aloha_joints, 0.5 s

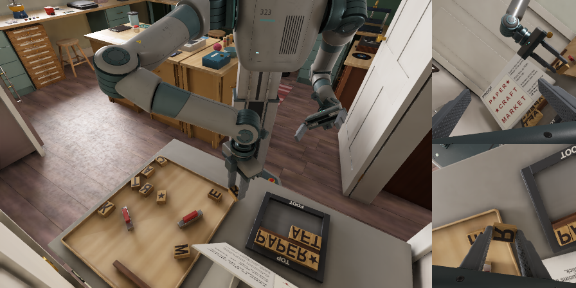R joints 81 34 -106 113 -105 75 -40, 511 -145 931, -1 -1 -100, 85 52 -2, 44. L joints -42 14 -4 137 111 -21 36, 360 128 1059, 83 -54 15, -32 -67 -67, 128. Torso joints 848. Base. Camera 968 -223 1530, -75 1 -66, 0 100 2
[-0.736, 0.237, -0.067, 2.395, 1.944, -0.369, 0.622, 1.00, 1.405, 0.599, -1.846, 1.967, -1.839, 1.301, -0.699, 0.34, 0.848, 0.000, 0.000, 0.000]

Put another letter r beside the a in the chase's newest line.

[-0.737, 0.238, -0.067, 2.396, 1.944, -0.370, 0.622, 1.00, 1.313, 0.266, -1.714, 1.537, -1.819, 1.357, 0.045, 0.27, 0.848, 0.000, 0.000, 0.000]
